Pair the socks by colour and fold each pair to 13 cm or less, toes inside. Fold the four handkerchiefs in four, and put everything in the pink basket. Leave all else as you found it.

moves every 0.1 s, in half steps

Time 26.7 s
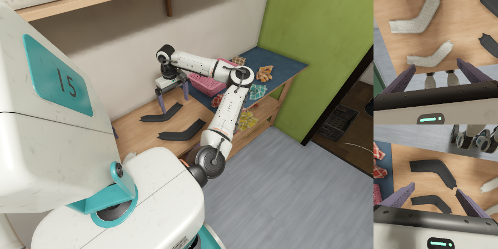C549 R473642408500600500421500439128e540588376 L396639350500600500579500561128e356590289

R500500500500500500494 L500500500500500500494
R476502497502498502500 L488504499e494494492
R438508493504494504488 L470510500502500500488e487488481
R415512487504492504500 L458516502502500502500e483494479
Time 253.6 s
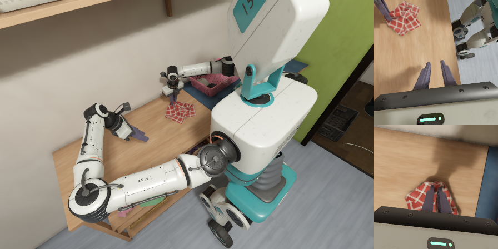C549 R460684461486597519580500560014e545615448 L436655371535590527562500421030e436599281

hold
hold
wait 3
R502498500
R506486500498498498500 L506504506496488504500
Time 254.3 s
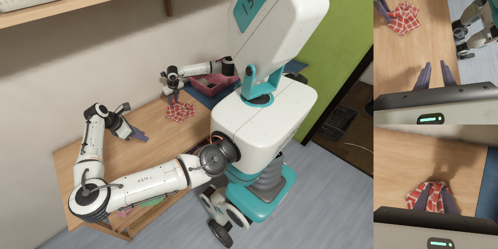C549 R461684461486597519580500560035e545615448 L436655371535590527562500421030e436599281

R512470501496496498500 L511508515489476509500e500488506
R522454501496496498500 L519512527489470511500e497482516
R528446504496496496500 L524516535489470509500e495478526
R534450504494496496500 L528522538487470509500
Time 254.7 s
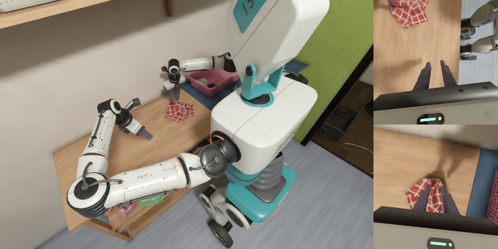C549 R465675461487598516578500562035e549611451 L440658376523594526576499435030e435595284

R538462502494496496500 L528522542489468509500
R542480502494494496500 L528520542490468507500
R544492502496492496500 L528518540490470503500
R552498505496490496500 L528520542490470501500
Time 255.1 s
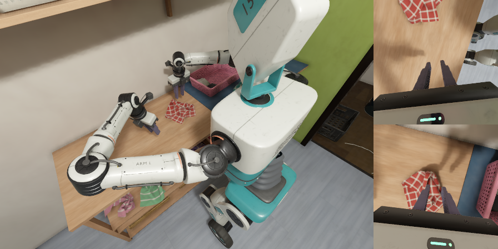C549 R473670462489599512576500565035e556608456 L445662384512597522588500453030e433590296

R558498505496490496497 L528522544492470502500
R564498505496492494500 L528522544492470502500e502474570
R566498504496492494500 L530522546490470501500e506472576
R566498504494490496500 L531522548490470501500e510476581
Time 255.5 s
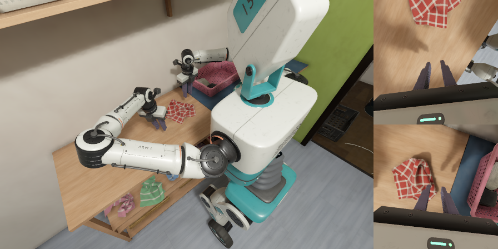C549 R487669463492599509570499571032e568608462 L452667395506599516597498477030e434584312

R568500502494490496500 L531524548492470502500
R566500498496492494500 L531524548492470502500
R560500495496492494500 L533524548492470502500
R552500493494492496500 L535526548490470501500
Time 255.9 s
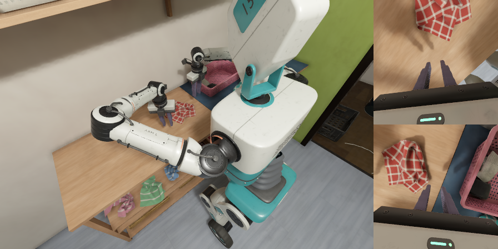C549 R502669463494600506565499576032e580609466 L459673405502600510600498500030e437582331

R547502489494492496497 L535528550490470501500
R539504486496492494500 L537530550492470502500
R533508482496492494496 L539530548494470500500e534510572
R531512480494492494500 L541532548496470498500e538514570
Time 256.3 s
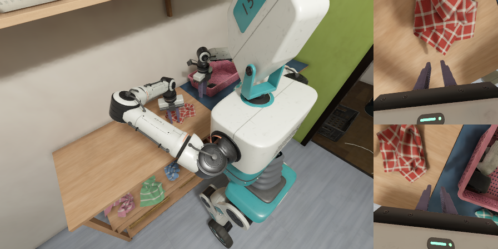C549 R511670460497600502560500580028e587610467 L468679416499600502597500523030e445584349

R527514481496494494500 L540532546496472498500
R515508489498496496500 L524522529498484500500
R504502496
hold
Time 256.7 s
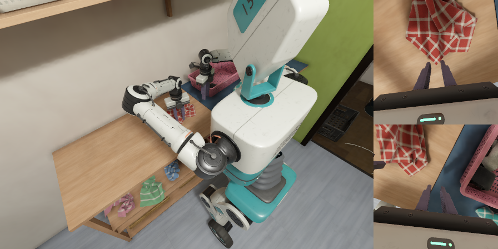C549 R514672457500600500557500582028e588611467 L473684423500600500593500536030e450587358

hold
R500500500 L500500502
hold
L502508500500504500500
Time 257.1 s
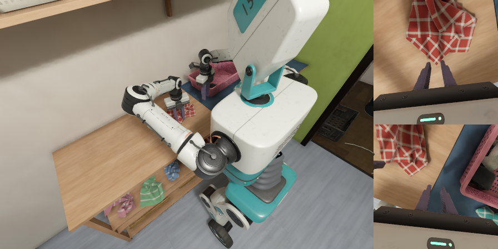C549 R514672457500600500558500582028e588611467 L473684423500600500594500535030e450587358

L504526502500514500500
L504534502500516500500
L502526500
L500516500500502500500
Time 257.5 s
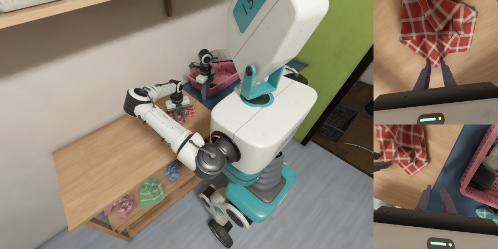C549 R514672457500600500558500582028e588611467 L474690423500600500596500528030e450591359

L500512500
hold
L500502500500500500497
hold
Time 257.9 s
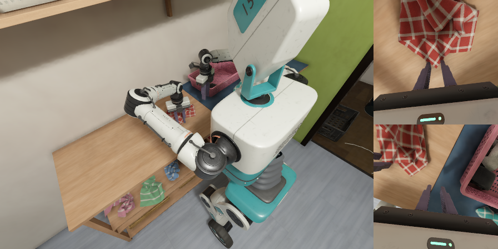C549 R514671457500600500558500582028e588611467 L474691423500600500596500527029e450592359

hold
hold
hold
L500502500500500500494
hold
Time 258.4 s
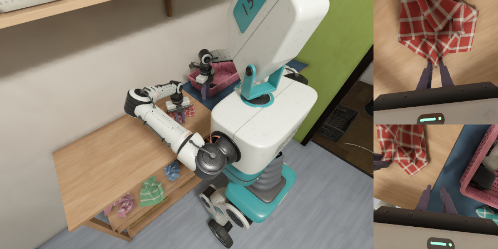C549 R514672457500600500558500582028e588611467 L474691423500600500596500527021e450592359

hold
hold
L498502500500500500496
hold
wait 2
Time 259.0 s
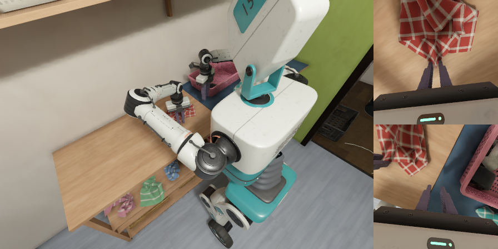C549 R514671457500600500558500582028e588611467 L474691423500600501596500527017e450592359

L500502500498500500494
hold
L500502498500500500500
hold
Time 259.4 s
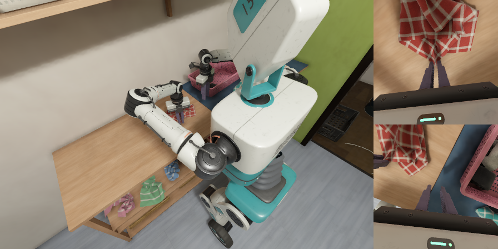C549 R514672457500600500558500582028e588611467 L474691423500600500596500527011e450592359

L500502500500500500494
L500502500500500500494
hold
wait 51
R494502494 L498490498
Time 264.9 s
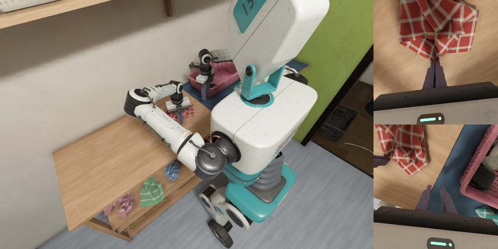C549 R514671457500600500558500582028e588611467 L474691423500600500596500527002e450592359

R489504489 L494478496
R483506485 L490472493e497480488
R481508481 L489474489500502500500e495480486
R479510479 L485478487502510500500e487484475
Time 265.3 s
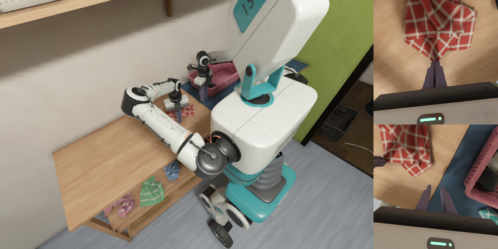C549 R511673454500600500558500582028e585611467 L472686422500600501596500526002e449588357

R475514477 L481482485506520500500e480486465
R471518474 L475484479510526501500
R468520470 L469484472510526501500
R464524466 L464488468508526500500
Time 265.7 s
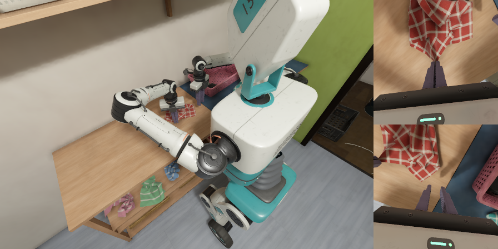C549 R505676448500600500558500582028e578613465 L467682417500600507600499509002e443586347

R462528464 L458490466508526500500
R458534462 L454492461508526500500
R458534462 L454494461508524500500e476500433
R475520477 L471498474504514500500e486498457
